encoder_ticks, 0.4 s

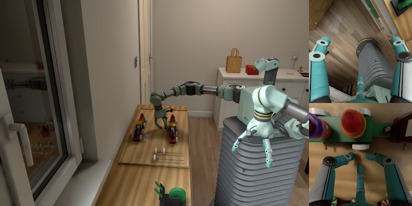R joints 82 56 -91 64 -123 116 107, 489 -473 811, -25 7 -97, 72 68 -13, 29, tips 0 -23 147, 19 11 147, -19 11 147. L joints 148 66 -117 105 -116 142 -48, 365 398 1131, 0 0 -100, 85 -52 0, 142, tips 0 82 147, 71 -41 147, -71 -41 147. Torso joints 295. Base. Camera 965 1107 1697, -23 -89 -39, -97 25 0
2978,2684,1012,2780,649,3364,3268,29,0,-23,147,19,11,147,-19,11,147,3735,2797,714,3244,723,3662,1502,142,0,82,147,71,-41,147,-71,-41,147,295,0,0,2048

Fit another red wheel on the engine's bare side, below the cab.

2978,2684,1012,2781,648,3364,3269,19,0,-17,145,14,8,144,-14,8,144,3735,2797,714,3244,723,3662,1502,142,0,82,147,71,-41,147,-71,-41,147,295,0,0,2048
